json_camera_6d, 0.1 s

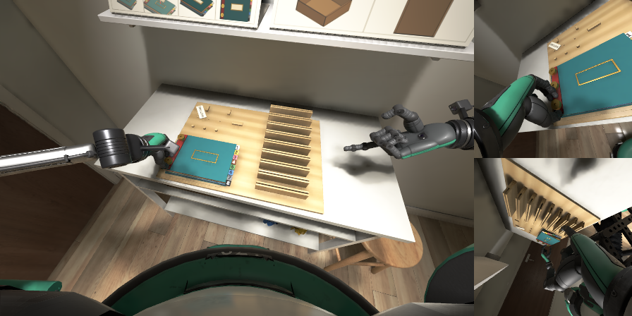R 315 -84 400, -90 -43 -4, -31 58 76, 56, tips 17 21 106, 26 143 97, 6 40 64, -10 38 59, -21 38 54. L -223 5 545, 1 56 83, 3 83 -56, 28, tips 15 -25 124, 24 -68 125, 7 -68 125, -10 -40 66, -22 -39 59. Base. Head 1 52. Camera 525, 0 -55 -83
{"right": {"position": [0.315, -0.084, 0.400], "rotation": [0.309, -0.692, 0.652, -0.308, 0.576, 0.757], "gripper": 0.056, "thumb": [0.017, 0.021, 0.106], "index": [0.026, 0.143, 0.097], "middle": [0.006, 0.040, 0.064], "ring": [-0.010, 0.038, 0.059], "little": [-0.021, 0.038, 0.054]}, "left": {"position": [-0.223, 0.005, 0.545], "rotation": [0.999, -0.033, 0.011, 0.034, 0.826, -0.562], "gripper": 0.028, "thumb": [0.015, -0.025, 0.124], "index": [0.024, -0.068, 0.125], "middle": [0.007, -0.068, 0.125], "ring": [-0.010, -0.040, 0.066], "little": [-0.022, -0.039, 0.059]}, "base": [0.000, 0.000, 0.000], "head": [0.024, 0.915]}

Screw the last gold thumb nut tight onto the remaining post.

{"right": {"position": [0.315, -0.084, 0.400], "rotation": [0.310, -0.691, 0.653, -0.307, 0.577, 0.757], "gripper": 0.056, "thumb": [0.017, 0.021, 0.106], "index": [0.026, 0.143, 0.097], "middle": [0.005, 0.040, 0.065], "ring": [-0.010, 0.038, 0.060], "little": [-0.020, 0.037, 0.054]}, "left": {"position": [-0.223, 0.004, 0.546], "rotation": [0.879, -0.396, 0.264, 0.476, 0.727, -0.494], "gripper": 0.028, "thumb": [0.015, -0.025, 0.124], "index": [0.024, -0.068, 0.125], "middle": [0.007, -0.068, 0.125], "ring": [-0.010, -0.040, 0.065], "little": [-0.021, -0.039, 0.059]}, "base": [0.000, 0.000, 0.000], "head": [0.025, 0.914]}
